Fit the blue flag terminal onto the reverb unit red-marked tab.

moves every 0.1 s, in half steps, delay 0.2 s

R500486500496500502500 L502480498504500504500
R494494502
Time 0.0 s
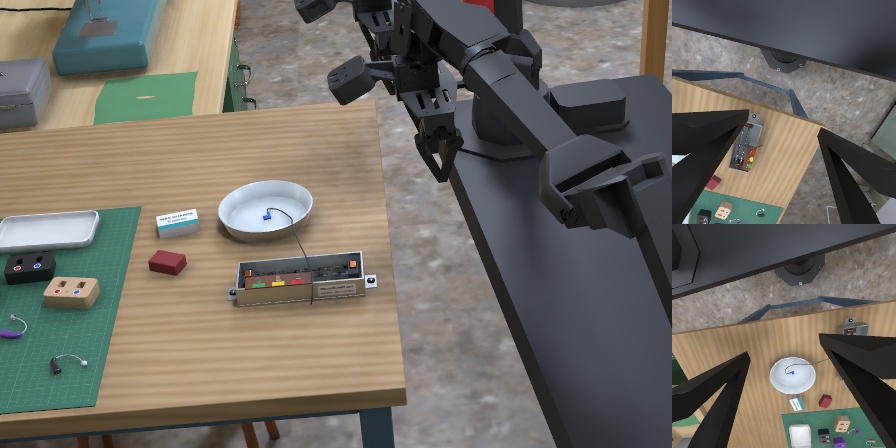C533 R504671598501600502512502401066 L514672540501600498511498401066

R482506504
R460518502498498502500
R434530502498496504460
R410546498498494504460
R392556494498494504467
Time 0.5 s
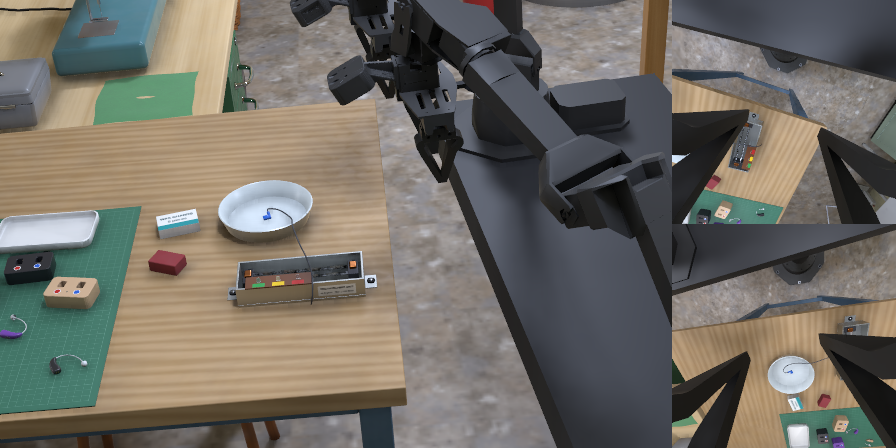C533 R500674598501600501513501401051 L514672540501600498511498401066

R378566492496492502500
R368572492496492502500
R364574494498492502500
R364574494498492504500
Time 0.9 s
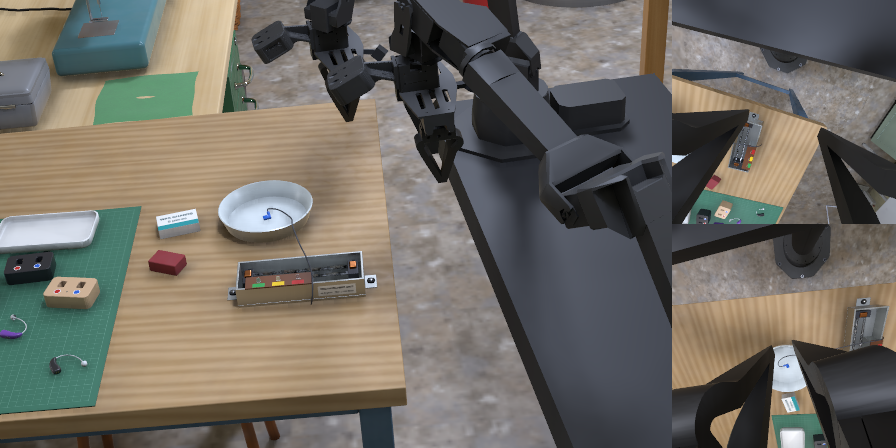C533 R483686597501600502519502402018 L514672540501600498511498401066

R372572492498492504500
R378568490498492504500
R392566490498492504500
R410564492
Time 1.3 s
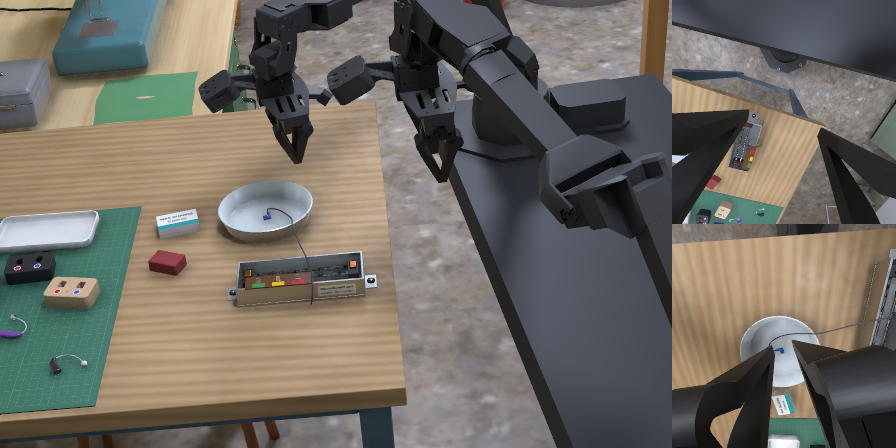C533 R464700596502600503523503403018 L514672540501600498511498401066

R434562496498496504500
R460560500498498502500
R478548502
R488532502
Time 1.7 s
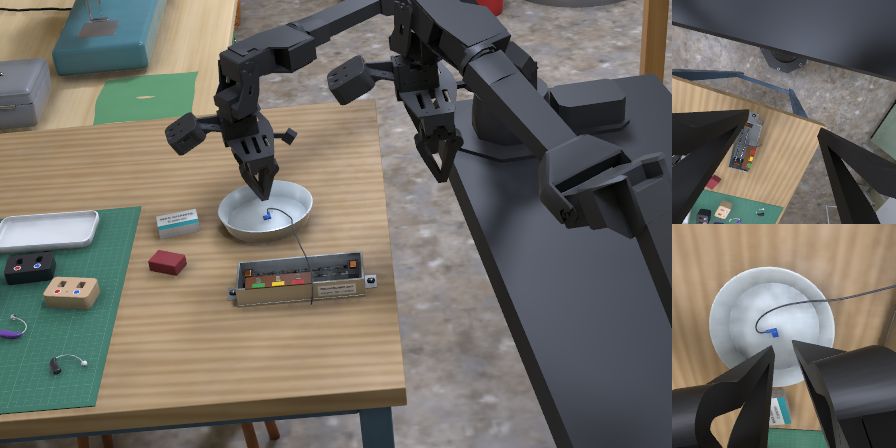C533 R454712595503600504526503403018 L514672540501600498511498401066

R494518504
R496504504
hold
R496492504
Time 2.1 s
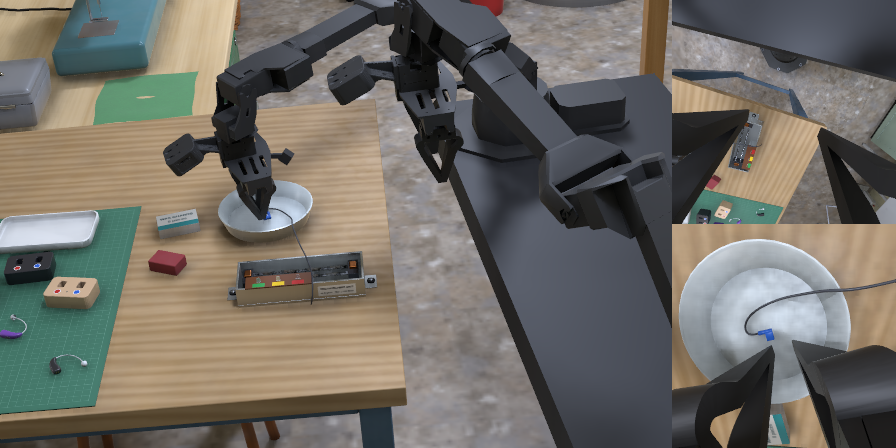C533 R453719595503600504526503404018 L514672540501600498511498401066

hold
R494482506498502504500
R494472510496504508500
R492470514496506510500
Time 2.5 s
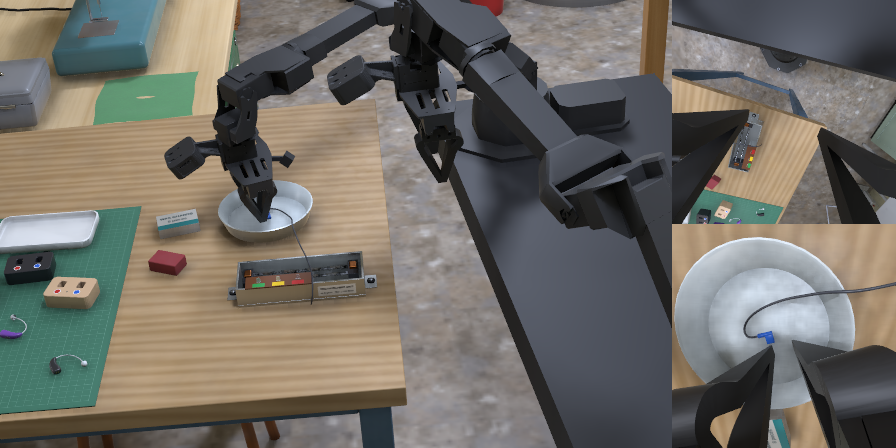C533 R453720595503600504526503404018 L514672540501600498511498401066

R490468518496508512500
R488474518
R490490514498506508500
R492496510
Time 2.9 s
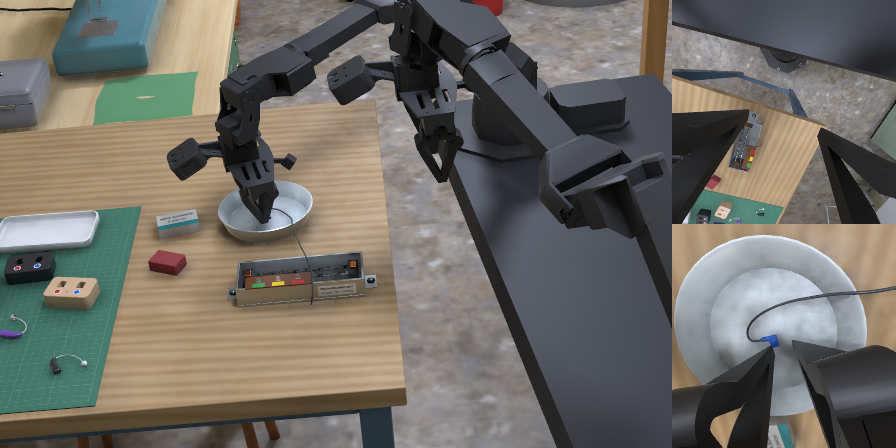C533 R453721597501600505524504403018 L514672540501600498511498401066

R494490508498502504500
hold
R494490508500502502482
hold
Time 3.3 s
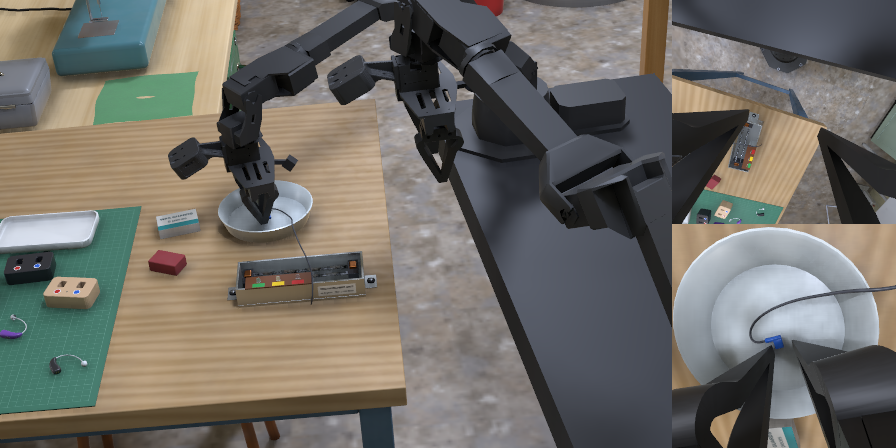C533 R453722598500600504524504403018 L514672540501600498511498401066

hold
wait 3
R488466504498502506500 L496476498510498508500
R484444500494502508500 L486474502516496512500
R486426498 L472478510524492520500
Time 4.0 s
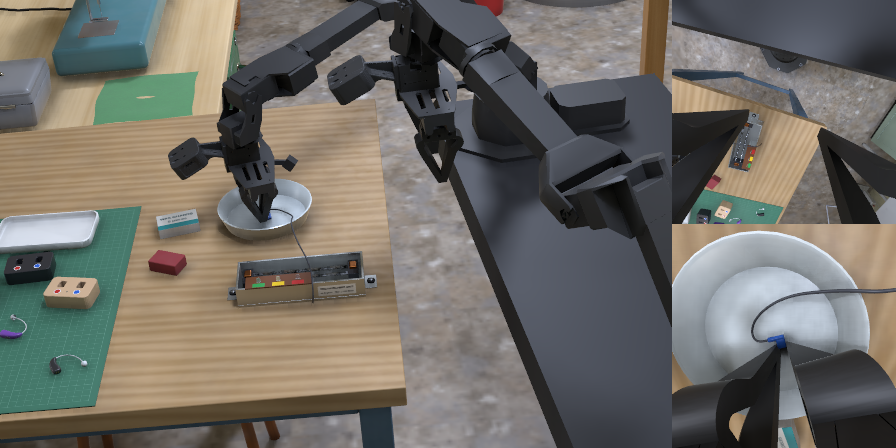C533 R453722598501600504524504403007 L514672541501600498511498401066

R488414494490506508500 L456480516530488526460
R494420492490514502500 L438490526538486532460
R500428488488526496500 L424498534542484538460
R502434484484542490500 L418504540546484540481
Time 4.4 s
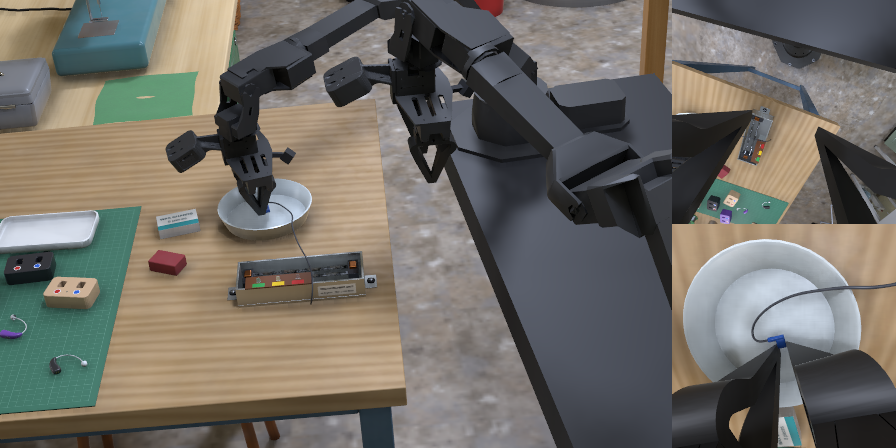C533 R453718598502600504522504402007 L509674544491599509514510402030

R506444480480556484500 L416504542548484542500
R508456474478566478500 L416504544548484542500
R512464468476574474500 L414504544548484544500
R516462468472576472500 L414516546546484542500
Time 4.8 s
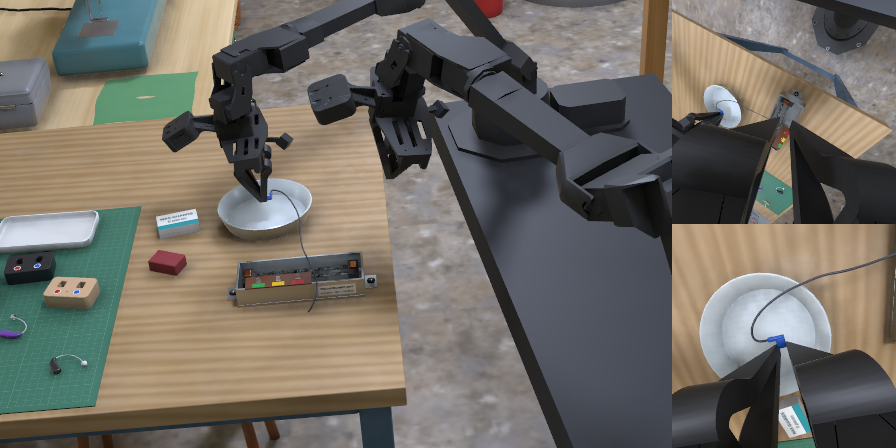C533 R455711595511599495495496400007 L496681552471591528517534408011

R518456466470578472500 L414526548542484540500
R518456466470578472500 L416526546540486538500
R516450466470578474500 L418528544538488536500
R516446464470578476500 L422520542534490532500
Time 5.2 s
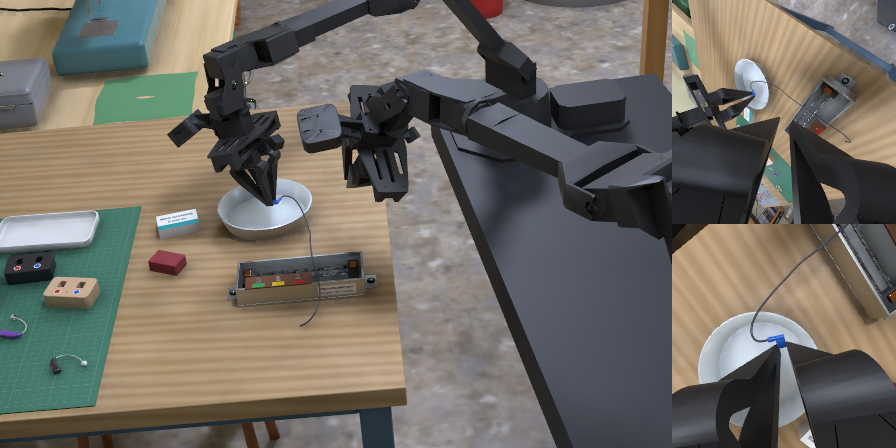C533 R459711589523595477452490413007 L484687560451576543516557419011

R516448464470578476500 L428506540528492528500
R514448464470578474500 L438502536520496520500
R512446466472578474500 L448502532514498514500
R514448464474572476500 L456496528510498510500
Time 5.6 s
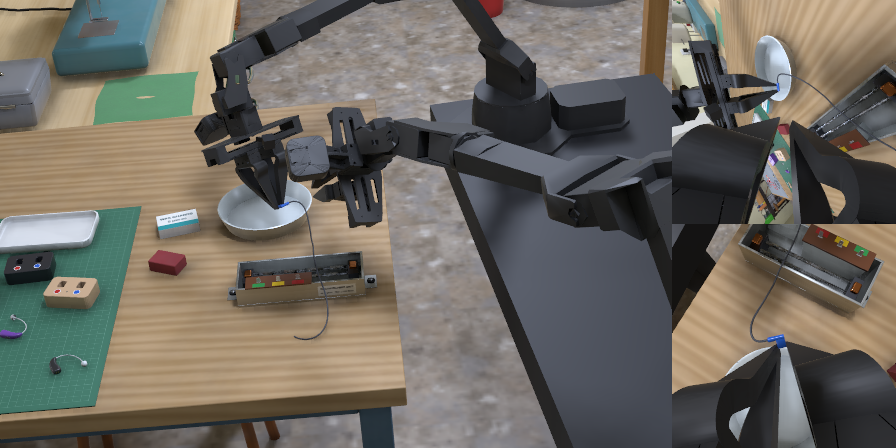C533 R462708584523587456419492442007 L474694567440562550511569428011

R518450462476562480500 L462494524
R516454466478548486500 L468488518
R516458472482534492500 L474482514
hold
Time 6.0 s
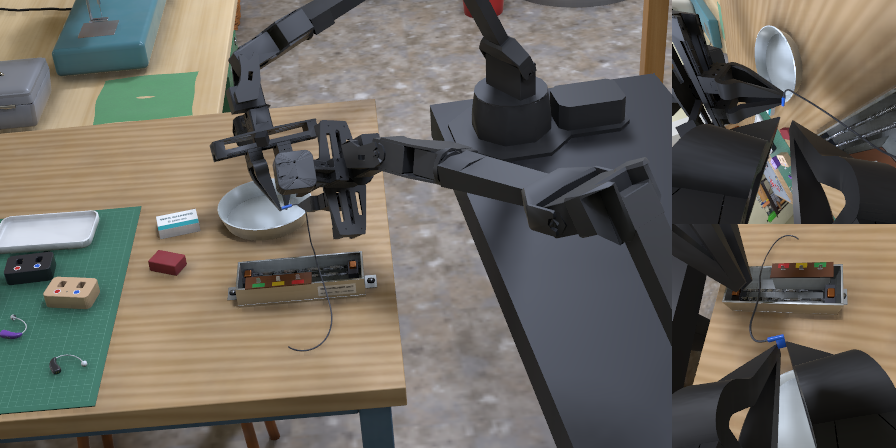C533 R463706579516578440403501476007 L469699571439560551510570430011

hold
R504462492
hold
L488466500
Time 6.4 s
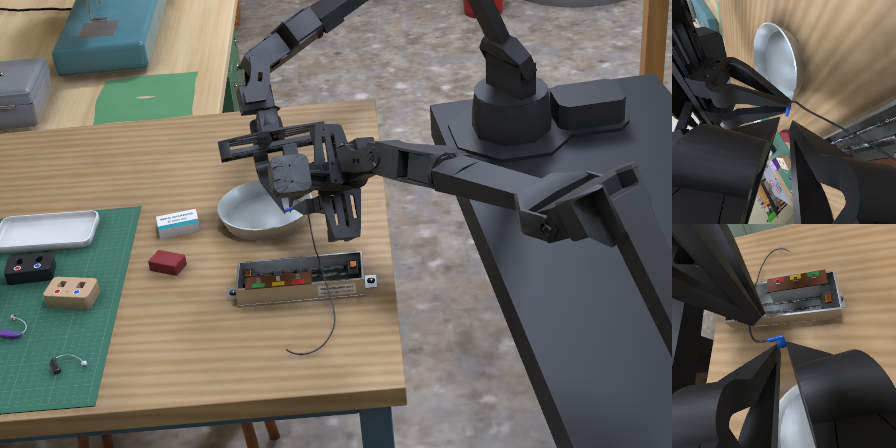C533 R465706577513576437401503483007 L468700572438560551510571430011

L486468502508496502500
L482472504510494498500
L480476506512490496500
L476480508514490494500
L476482510512490496500
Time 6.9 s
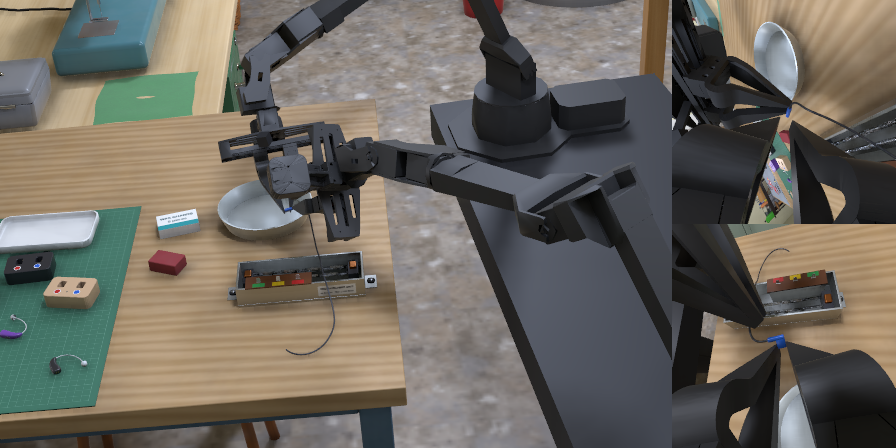C533 R465706577513576437401503483007 L467700572439560551513571431011

L476484510510494498500
L478482510
L480478508
L482474506
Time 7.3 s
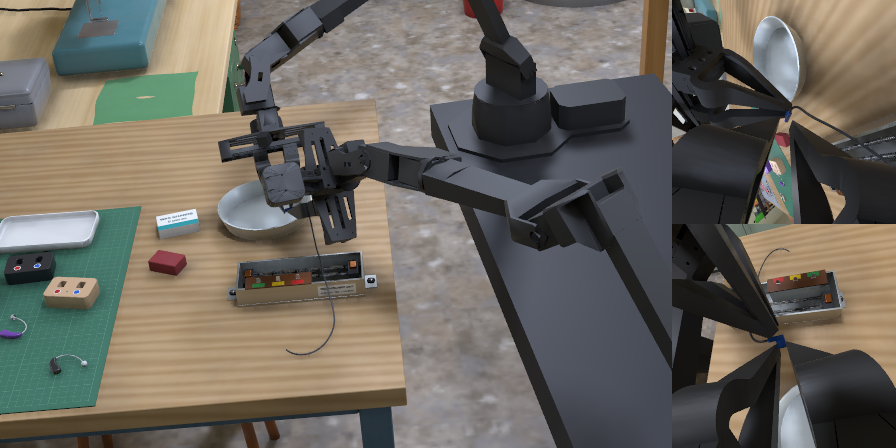C533 R465706577513576437401503483007 L465703574439561551518573434011

hold
hold
hold
L490464500506500506489
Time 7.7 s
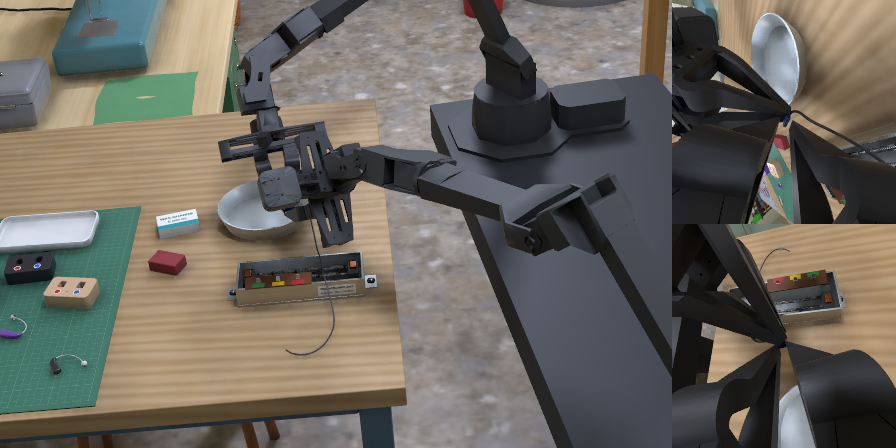C533 R465706577513576437401503483007 L464704575440561551519573434011

hold
hold
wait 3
R504462494494502504516
hold
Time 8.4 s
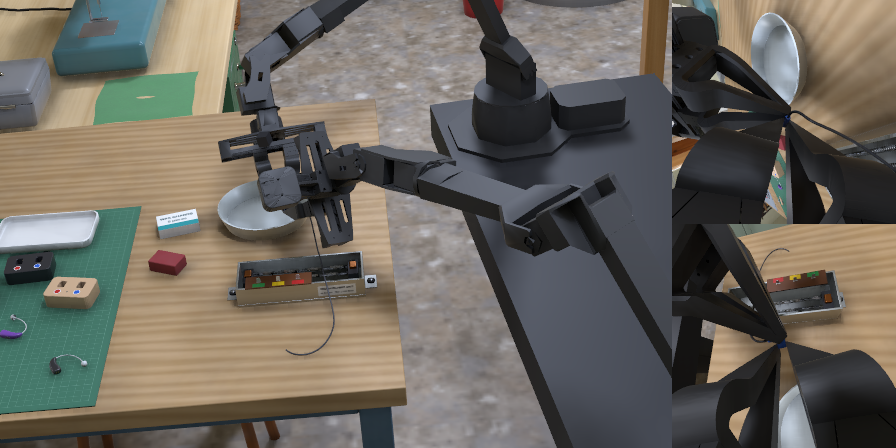C533 R465706577513576437401503483007 L464704575440561551518573434003

hold
R504464494494500506500
L494458498
L504442496506500506500
L508434488504502506500
L512430474496502506500
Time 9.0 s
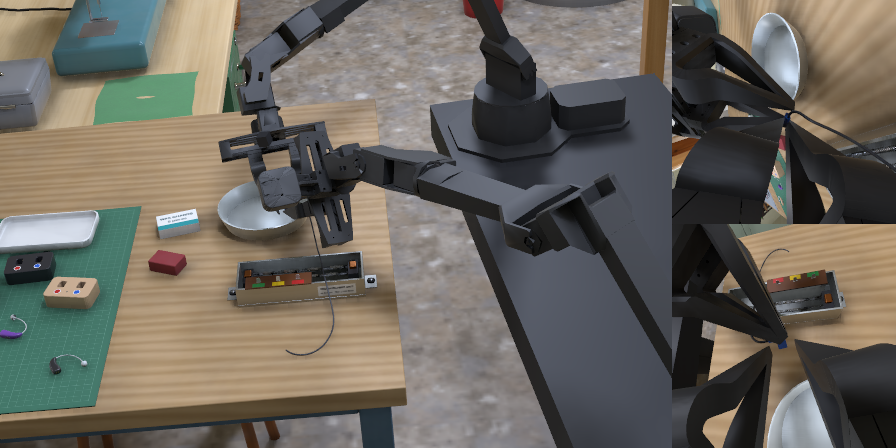C533 R465706577513576436401504484023 L464704575439561551518573434003

L510420460486506506500
L508418448472508506500
L502432438456510504500
L496456428442510502500
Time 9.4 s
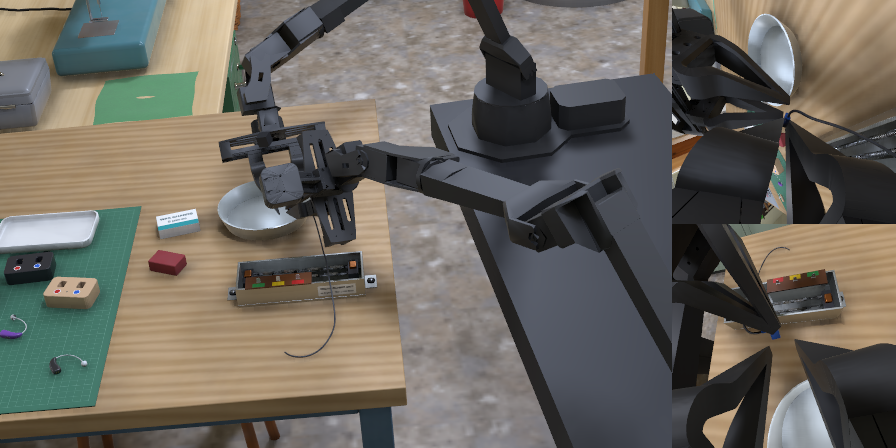C533 R465706577513576436401504484023 L466702571441565548517568428003

L496464428434514502500
L500478430430516502500
L502492436432516500500
L502492444442514500500
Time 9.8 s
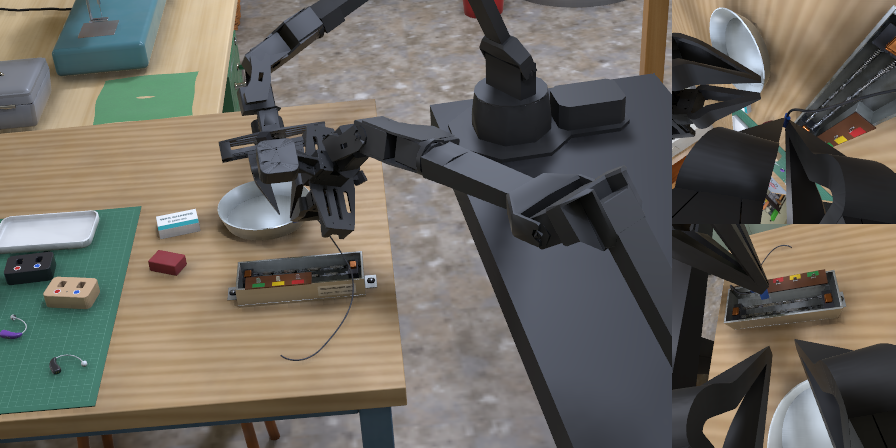C533 R465706577513576436401504484023 L467701561444578527511540409003

R502462494 L502492458454510502500
L502494474468508502500
L500498488482506504500
L500500498492504504500
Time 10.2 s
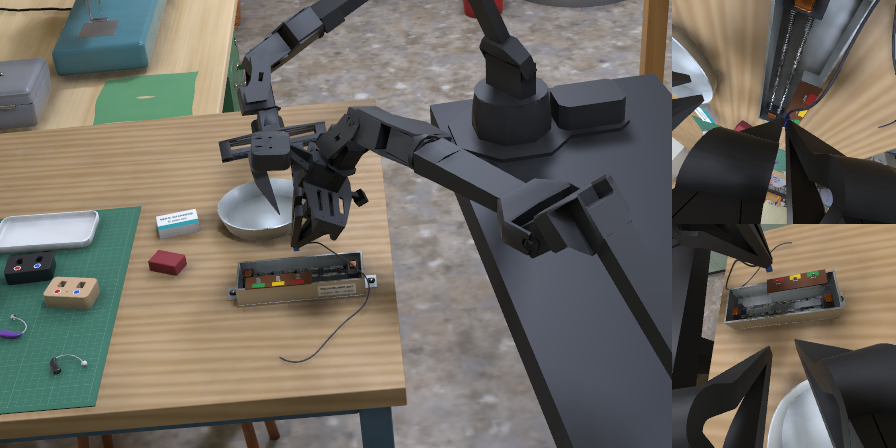C533 R465706577513576436401504484023 L467704551447585503505507400003

L498498502498502504500
L500498504
hold
hold
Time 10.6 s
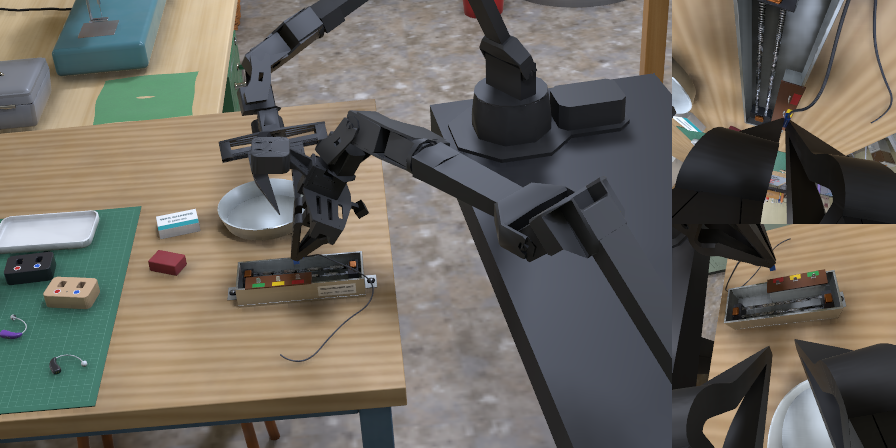C533 R465706577513576436401504484023 L467707549447585499504501400003

hold
L502478508
L502472512502502506500
L500472512
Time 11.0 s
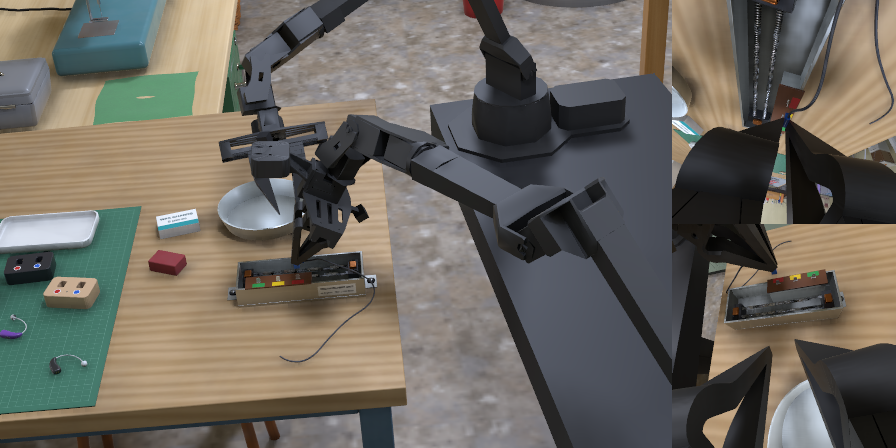C533 R465706577513576436401504484023 L467708549448585498504500400003

L500470512500502510500
L498476512
L498482510498500508500
L500488508498500506500
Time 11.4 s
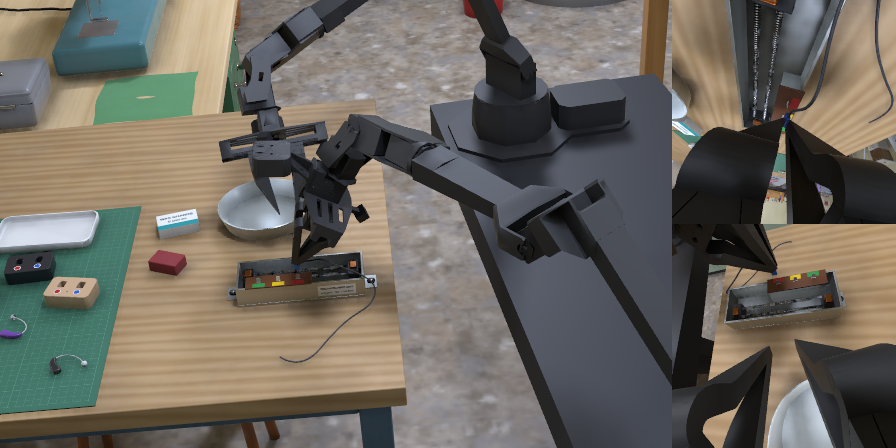C533 R465706577513576436401504484023 L467708549447584496503498400003

L502492504498500504500
L502490504
hold
hold
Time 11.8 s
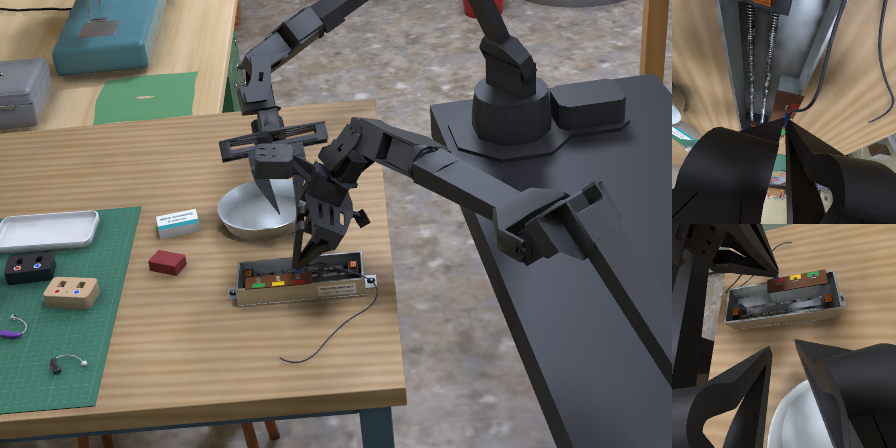C533 R465706577513576436401504484023 L467709549446584494503495400003

hold
L500474504504502504500
L498468504506502506500
L496466504
hold
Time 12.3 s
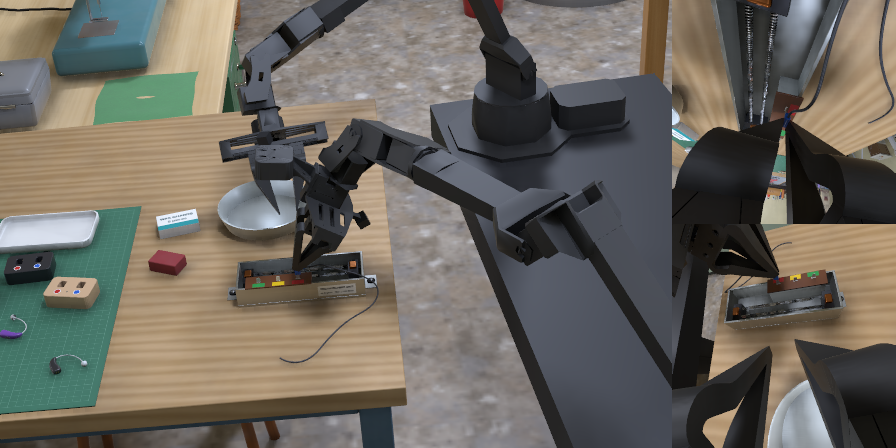C533 R465706577513576436401504484023 L467710549446584494503495400003

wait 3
L496464502
hold
L496454502506500506500
L496450504
L498466502504500504500
L500490502502500500500
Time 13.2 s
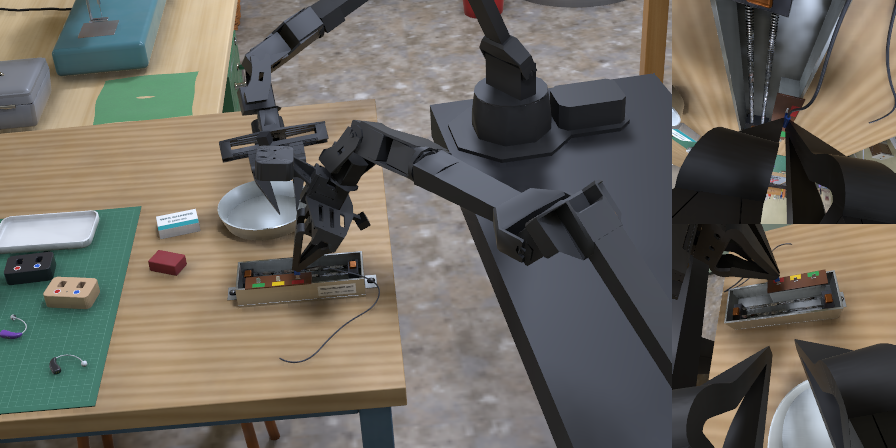C533 R465706577513576436401504484023 L467710549446584494503495400003

L504508502500502498500
L506522502498502496500
L510534500496500494500
L512544498494500490500
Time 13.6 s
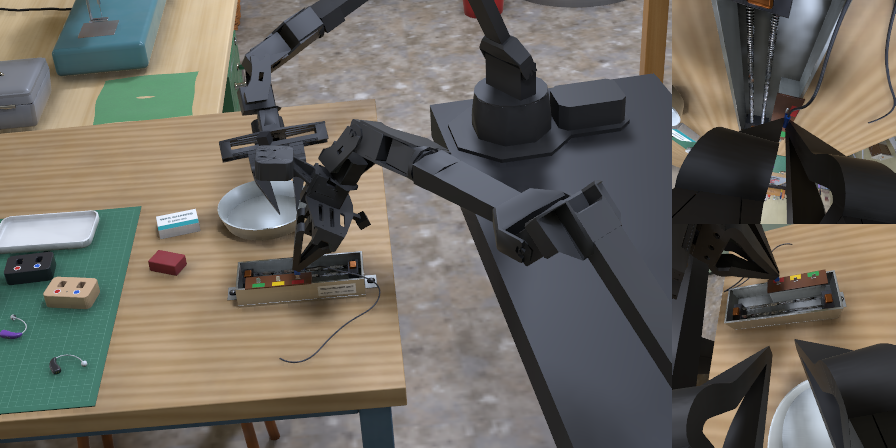C533 R465706577513576436401504484023 L467711549446584494503495400003

L514552498
L516556498494500488500
L516556498
hold
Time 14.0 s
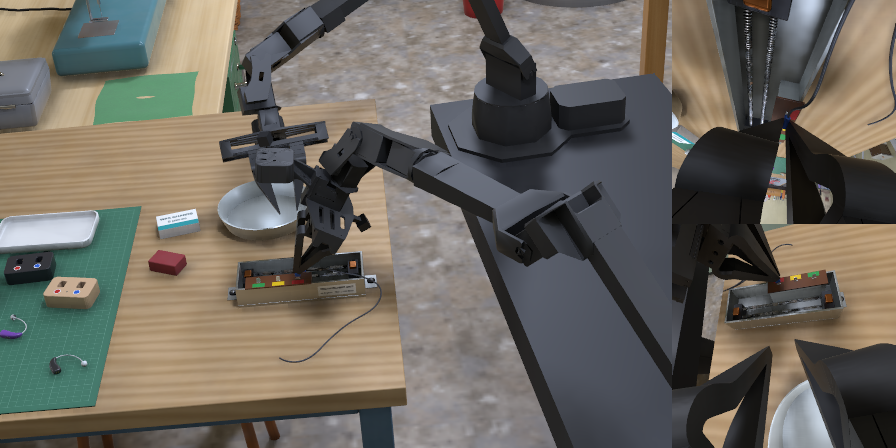C533 R465706577513576436401504484023 L467711549446584494503495400003

hold
L508500502500500498500
L502454504508502506510
L500444506508502508509
L498436506510500510500
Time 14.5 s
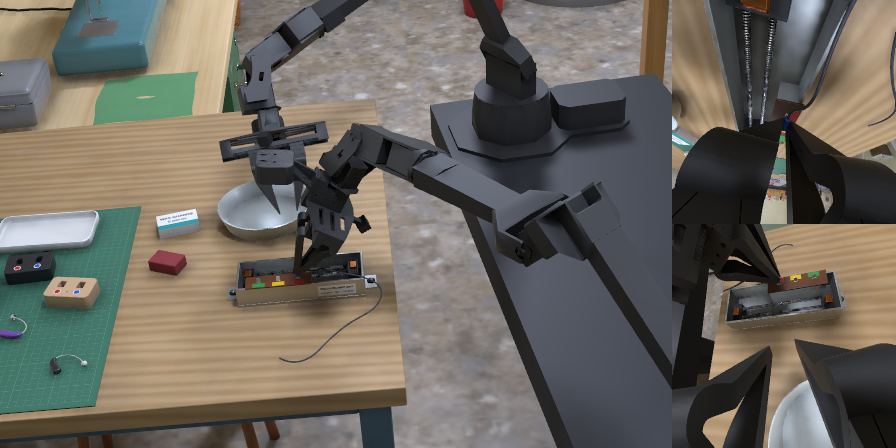C533 R465706577513576436401504484023 L467712549447584494503494400006

L494428500512498510500
L490428494514496508500
L488432494514498506500
L488438494
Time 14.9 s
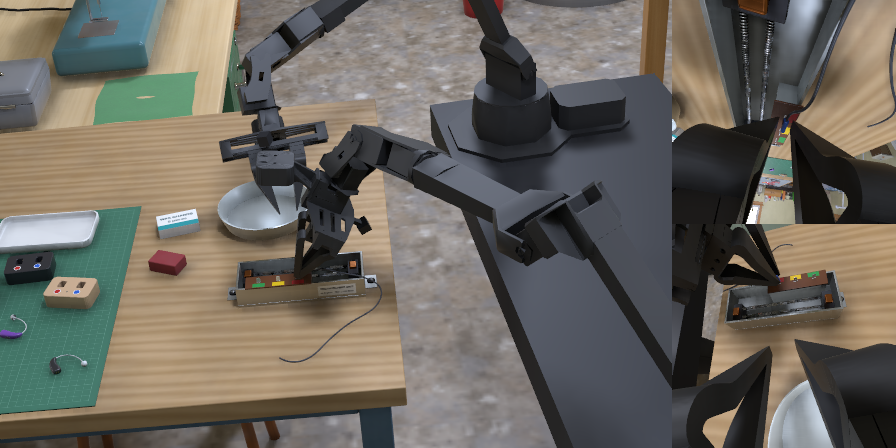C533 R465706577513576436401504484023 L467711549446584494503495400012

L486444494
L488444496508500506488
hold
hold
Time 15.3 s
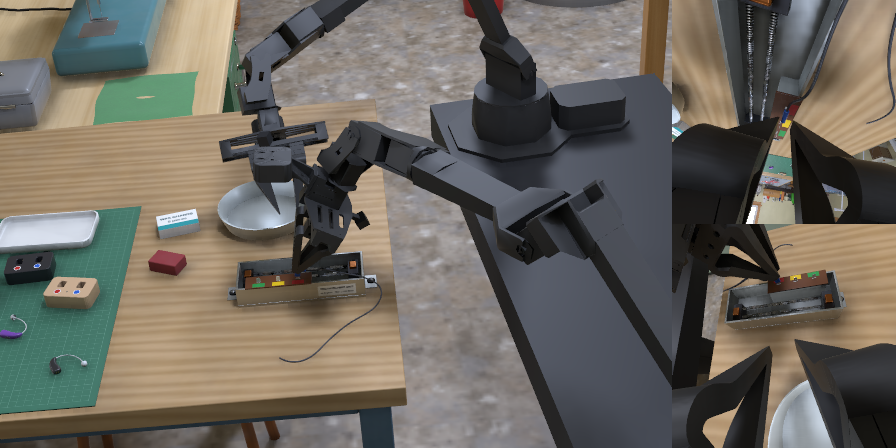C533 R465706577513576436401504484023 L466710549447585496503497400011

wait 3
L492448500
L492450504508500508510
hold
L492452506
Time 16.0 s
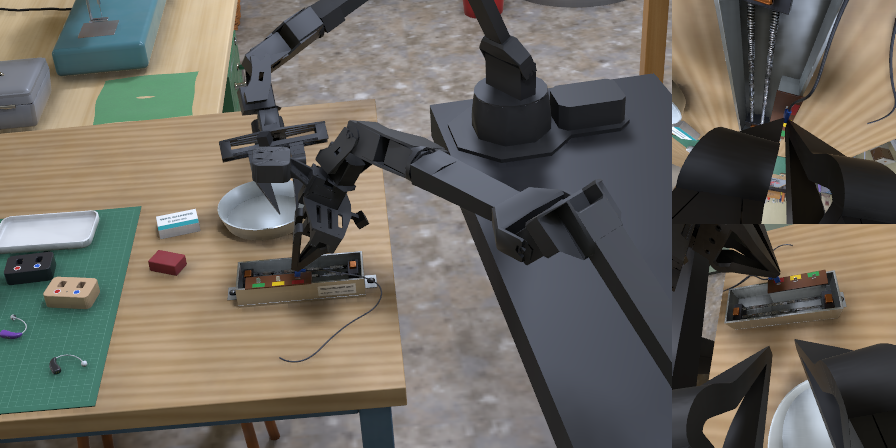C533 R465706577513576436401504484023 L466710549447585497503498400006

hold
L492452504
L494450502508500506500
L496446502508498506500
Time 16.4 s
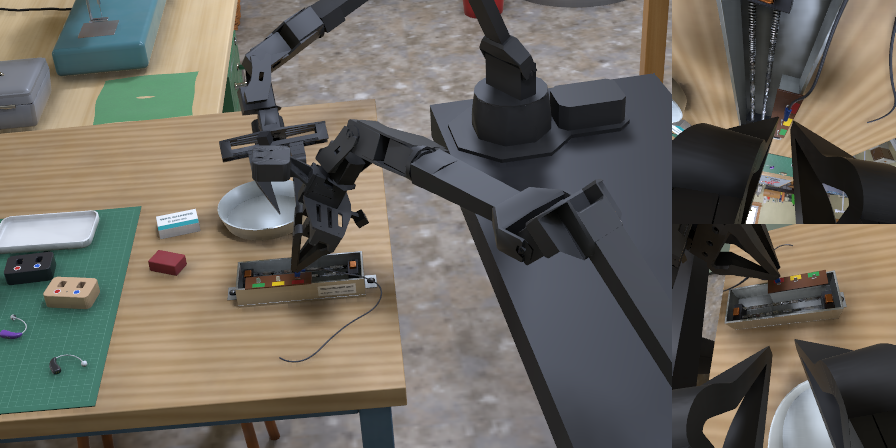C533 R465706577513576436401504484023 L466709549447585497503498400013

L496442500
L496440502
L496444502
hold
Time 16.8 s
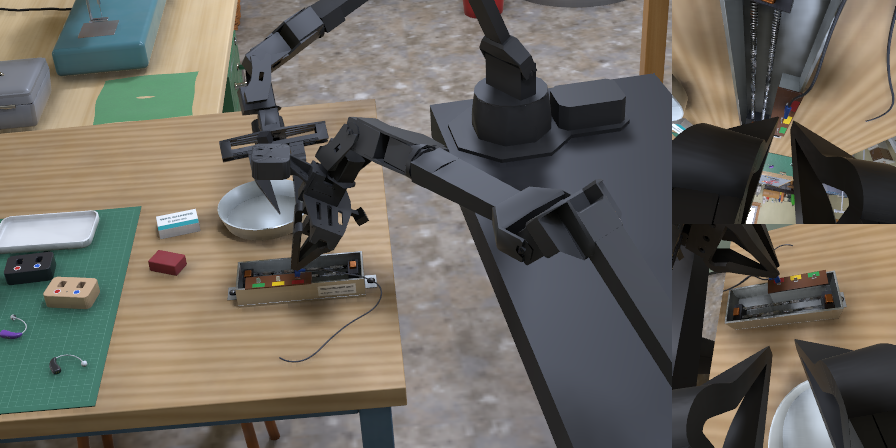C533 R465706577513576436401504484023 L466709549447585496504498400013

L496448504508500506500
L496448504508500506487
hold
hold
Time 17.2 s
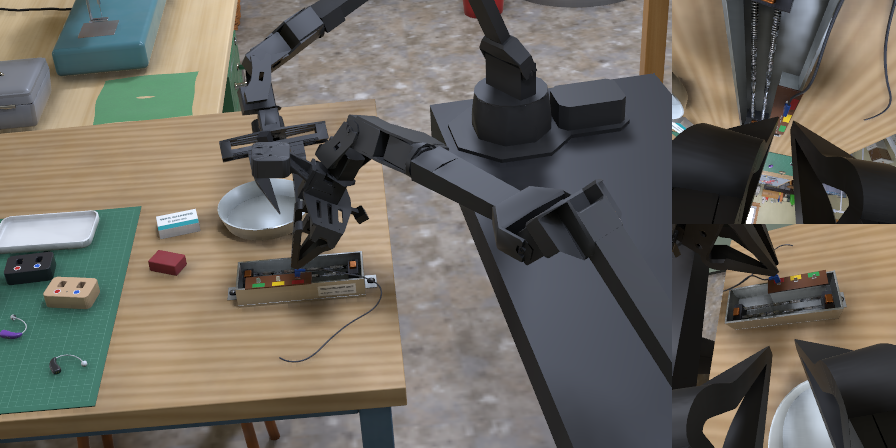C533 R465706577513576436401504484023 L467708549448585496504498400013

hold
hold
hold
hold
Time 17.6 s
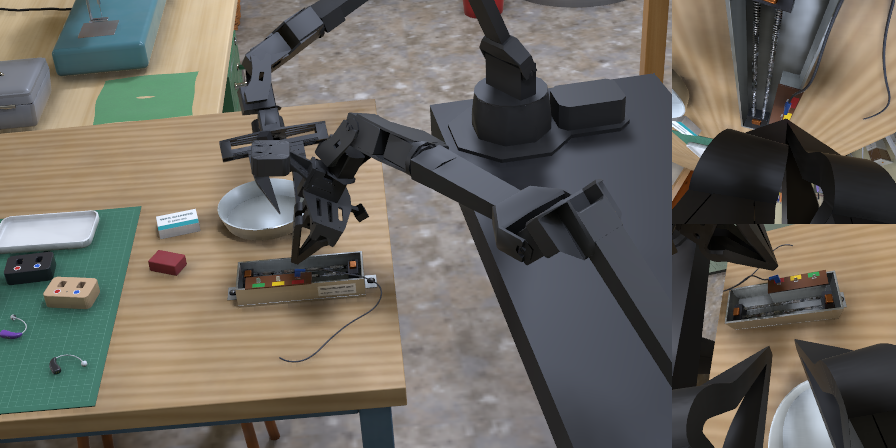C533 R465706577513576436401504484023 L467707549448585496504498400000

hold
L494464504506502506500
L492474504504502506500
L492478504
L492482504
L492486504502500504500
L494492502
L498506500498500498500
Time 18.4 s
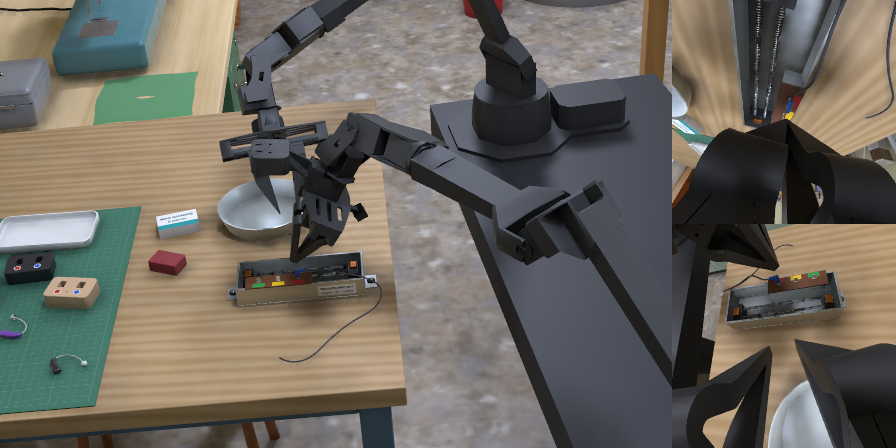C533 R465706577513576436401504484023 L466708549447585497504499400000

L502512498498500496500
L504512496
L504514498
hold
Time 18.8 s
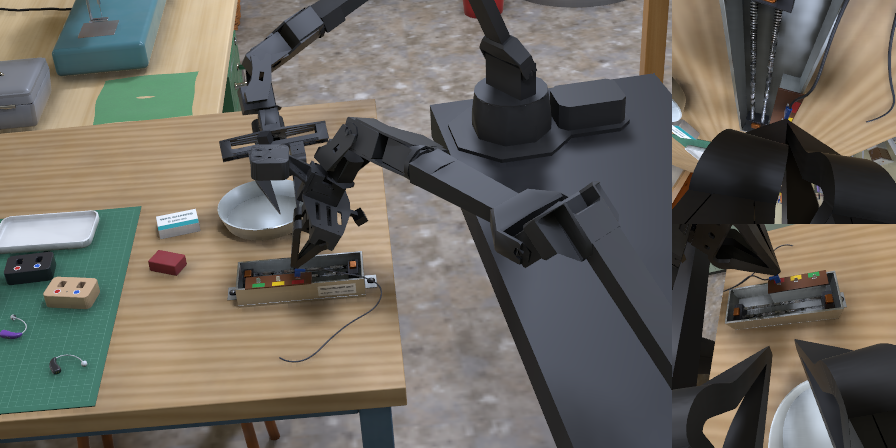C533 R465706577513576436401504484023 L466709549448585496504497400000

hold
hold
hold
L508536496496500492500
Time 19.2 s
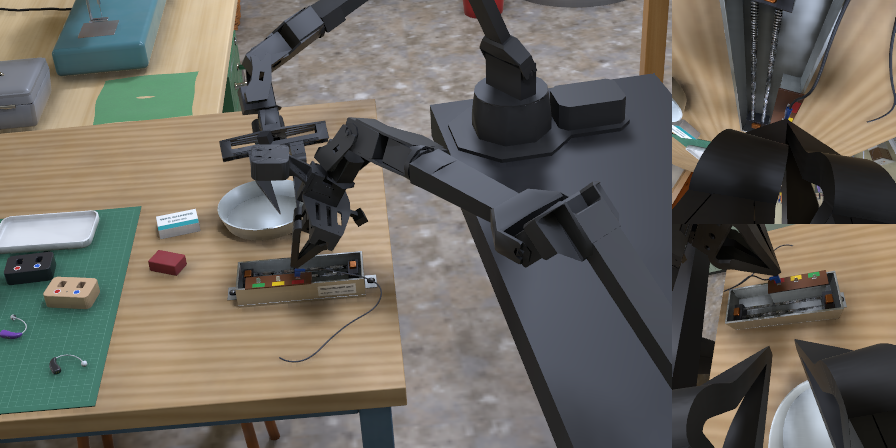C533 R465706577513576436401504484023 L466709549448585496504498400000

L514556494492500490500
L518578494490500486500
L522596492488498482500
L524606492488498480500
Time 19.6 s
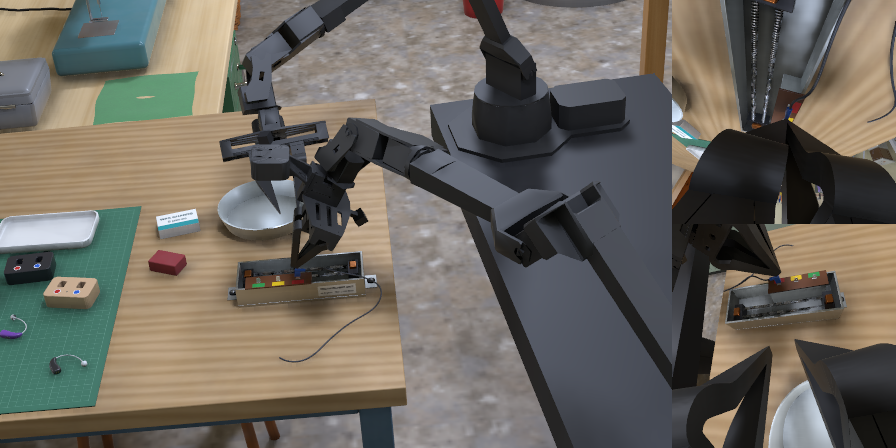C533 R465706577513576436401504484023 L466709549447585496503498400000

L526612490486498478500
L526614490
R500464494
hold
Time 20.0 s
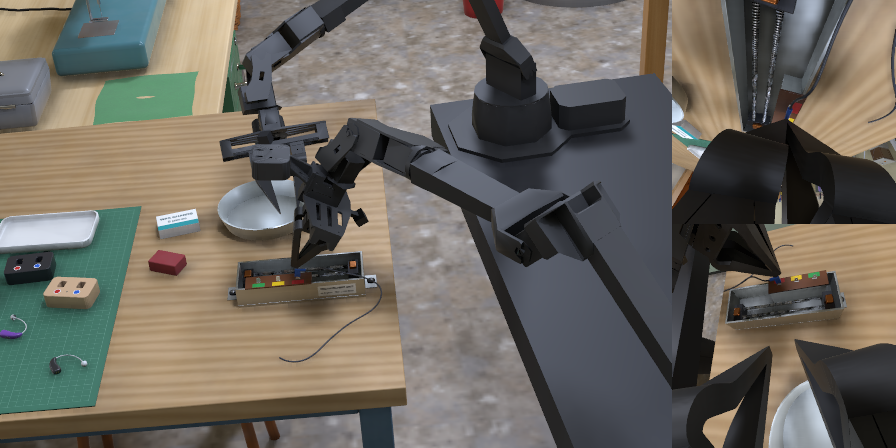C533 R465706577513576436401504484023 L466709550447585496503498400000

hold
L520606492486498480500
L516602494488500484500
L518610492486500482500
L522618488484500480500
L526620486484498478500
L528622486
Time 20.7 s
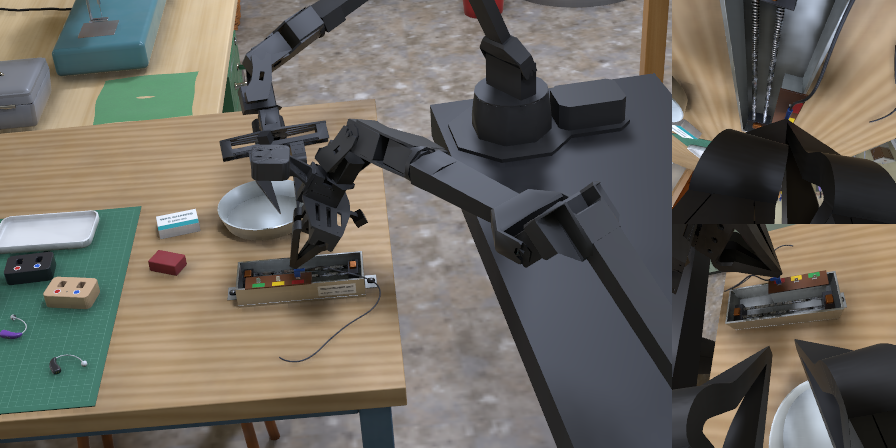C533 R465706577513576436401504484023 L466710550447585496503498400000

L528624486484498476500
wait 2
L512538494496500490500
L500470502506500504500
L494444504508500508500
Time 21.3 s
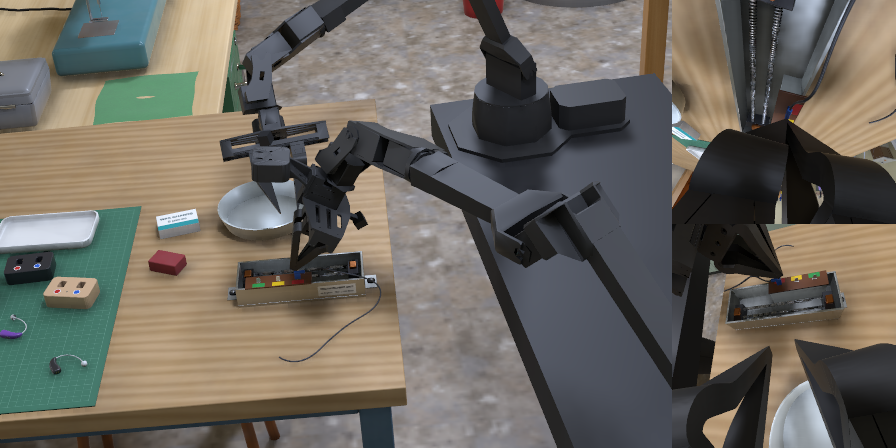C533 R465706577513576436401504484023 L466710549447585496503497400000

L492430504510500510513
L492428504
hold
L494434504508502510500
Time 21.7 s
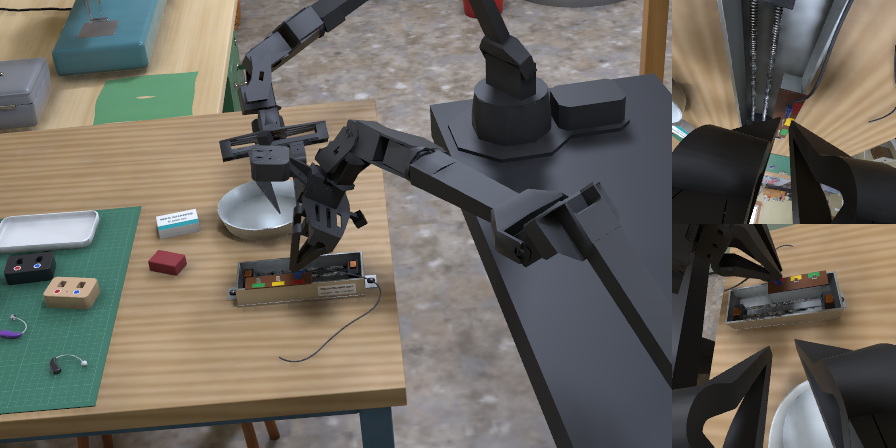C533 R465706577513576436401504484023 L466709550446584496503498400013

L494440502
L502454502506502508500
L508466504506500506500
L510470502
L508464506506500506487
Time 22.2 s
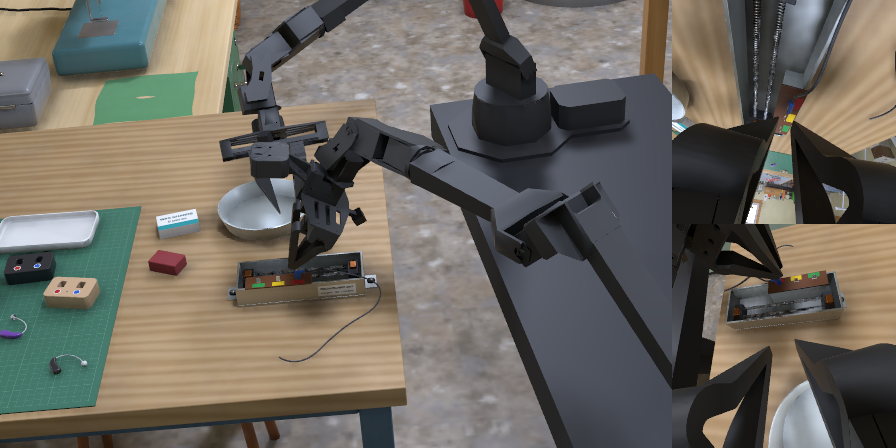C533 R465706577513576436401504484023 L466709550446584497503498400013

L506456508
hold
hold
L504450506
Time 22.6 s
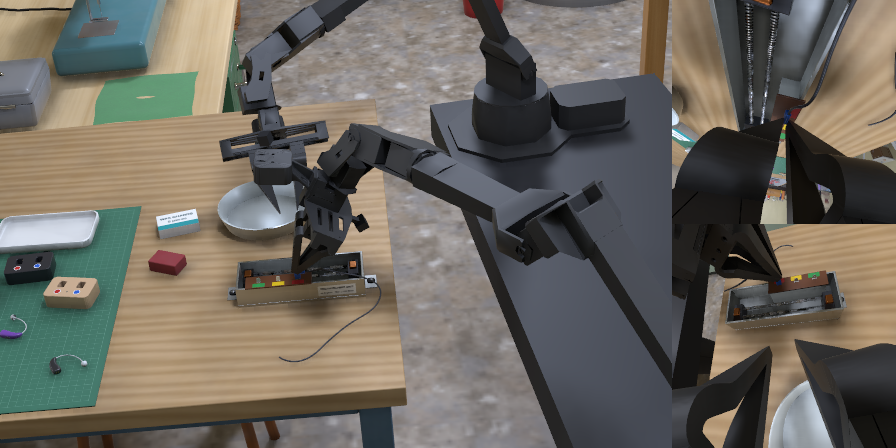C533 R465706577513576436401504484023 L466711549446584496503497400003

hold
L504448506
L504444506
L504440506
hold
hold
L504462506506500506500
L504480506502502504520
L504484506
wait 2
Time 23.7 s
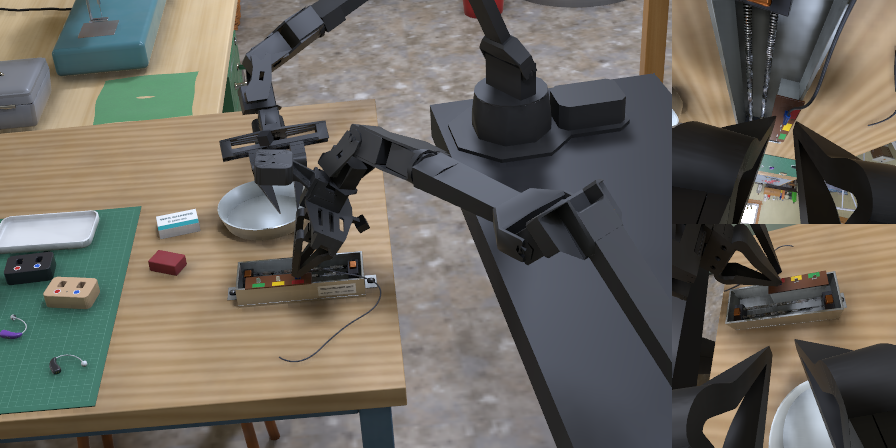C533 R465706577513576436401504484023 L466712549446584496503496400023

L502474506
R496464502496502506500 L504458506506500504500
R492460510 L508438506506500506500
R490454518 L516424504
R488446526 L526406502508500508500
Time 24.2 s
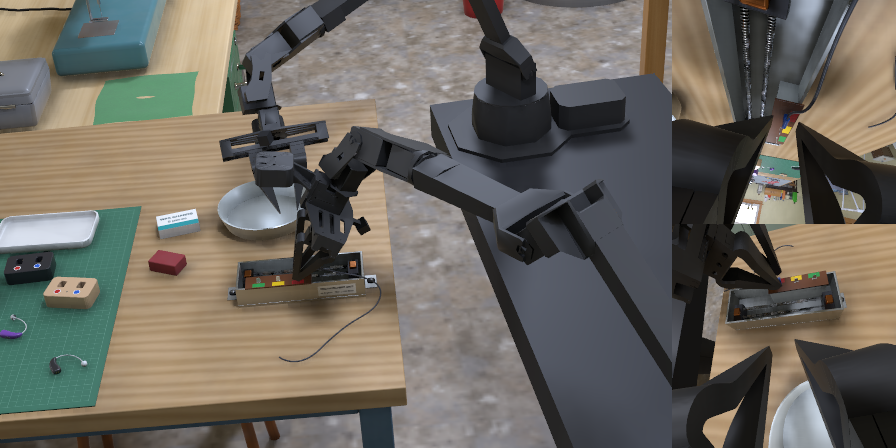C533 R465706577513576436401504484023 L467712549446584495503496400023

R486438534 L536386500
R488434536 L546378494
R490434534 L550382490
R492438532 L548386486
